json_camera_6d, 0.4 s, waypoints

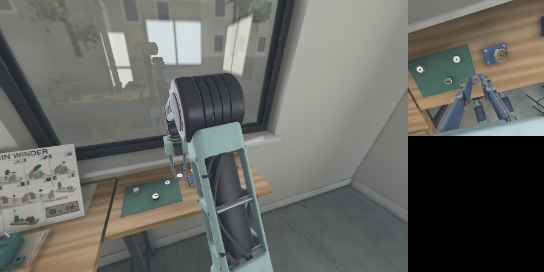R -112 167 690, 0 88 47, 95 -15 27, 24. Base. Camera 592, 0 -88 -48
{"arm": {"position": [-0.112, 0.167, 0.690], "rotation": [-0.308, -0.451, 0.838, 0.951, -0.147, 0.270], "gripper": 0.024}, "base": [0.000, 0.000, 0.000]}

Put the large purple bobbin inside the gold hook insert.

{"arm": {"position": [-0.056, 0.126, 0.729], "rotation": [-0.308, -0.450, 0.839, 0.951, -0.148, 0.270], "gripper": 0.016}, "base": [0.000, 0.000, 0.000]}
